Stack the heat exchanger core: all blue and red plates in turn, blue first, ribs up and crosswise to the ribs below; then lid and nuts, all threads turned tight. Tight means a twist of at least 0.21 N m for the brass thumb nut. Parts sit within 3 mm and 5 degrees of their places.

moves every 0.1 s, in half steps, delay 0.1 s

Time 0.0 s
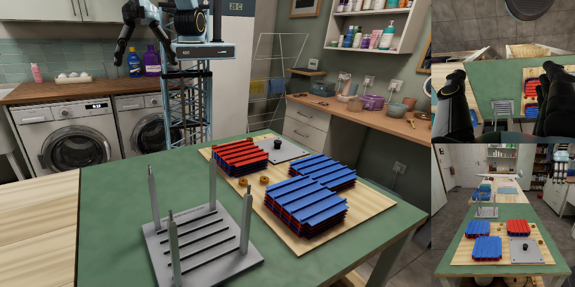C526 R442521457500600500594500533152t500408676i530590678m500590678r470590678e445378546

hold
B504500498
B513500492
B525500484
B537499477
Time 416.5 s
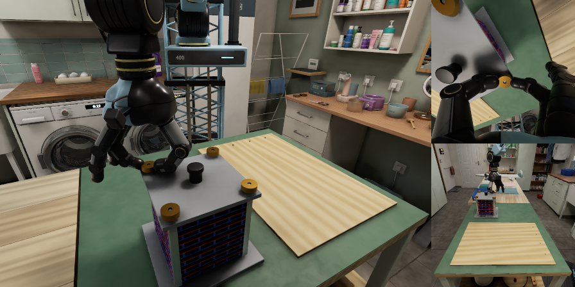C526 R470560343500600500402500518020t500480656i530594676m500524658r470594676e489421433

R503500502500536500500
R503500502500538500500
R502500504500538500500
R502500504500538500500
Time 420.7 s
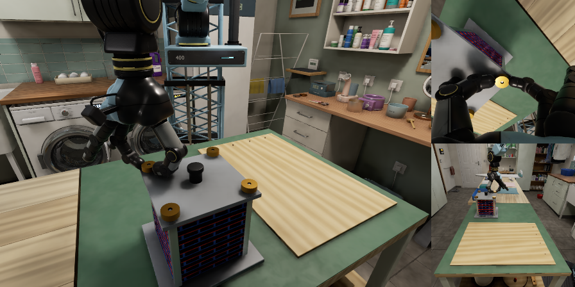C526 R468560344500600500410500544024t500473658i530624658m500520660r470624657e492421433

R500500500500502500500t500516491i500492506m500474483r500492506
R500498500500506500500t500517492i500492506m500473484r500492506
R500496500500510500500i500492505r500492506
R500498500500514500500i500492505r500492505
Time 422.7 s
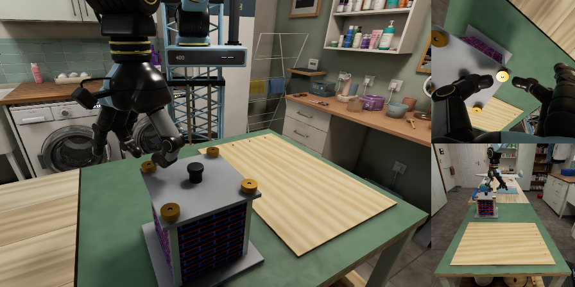C526 R468552344500600500416500554037t500468657i530612667m500529660r470612668e494419435

R503410530i500507494r500505496
R502416547t500501501i500505496r500506495
R503426560r500506495
R503438562i500505496r500505496
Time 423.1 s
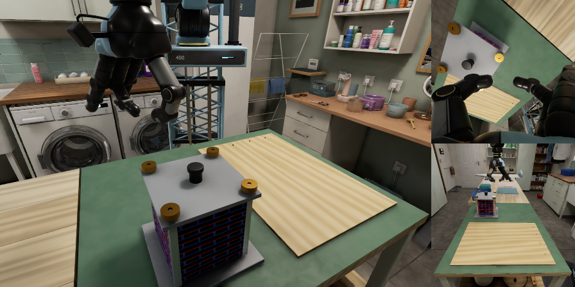C526 R469533351500600499416500554039t500468658i530621660m500530660r470617663e494406445

R501456551503500500500r500505496
R500472533r500505496
R501488516r500504496
Ri500502498
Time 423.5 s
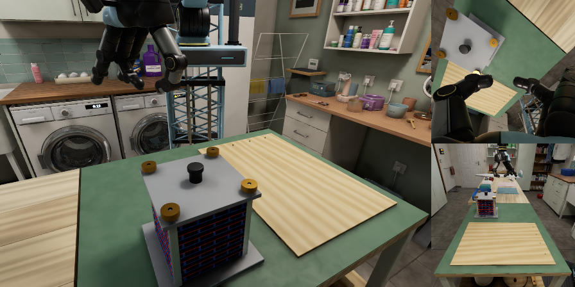C526 R469525361500600499416500554038t500468658i530623659m500530660r470622659e495396456

hold
hold
Ri500503497
hold
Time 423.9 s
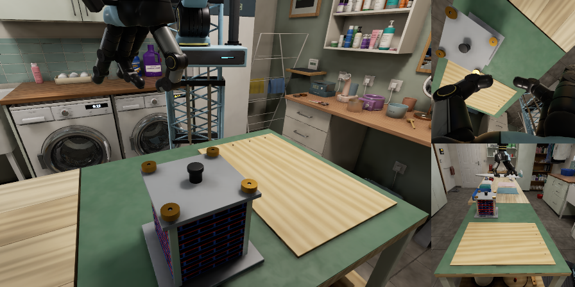C526 R469525361500600500416500554038t500468658i530623659m500530660r470624657e495395456

hold
hold
hold
hold
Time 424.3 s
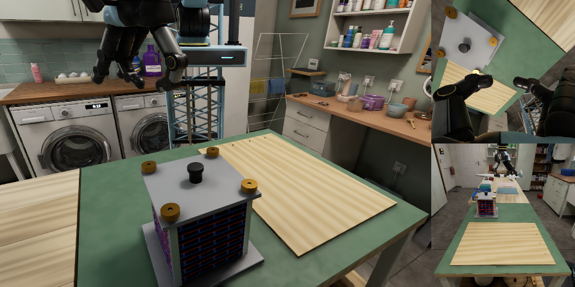C526 R469525361500600500416500554038t500468658i530623659m500530660r470624657e495395456

hold
hold
hold
hold
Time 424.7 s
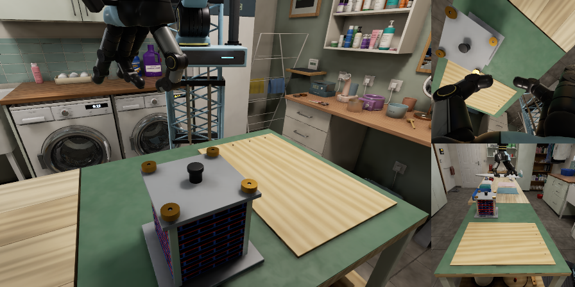C526 R469525361500600500416500554038t500468658i530623659m500530660r470624657e495395456

done
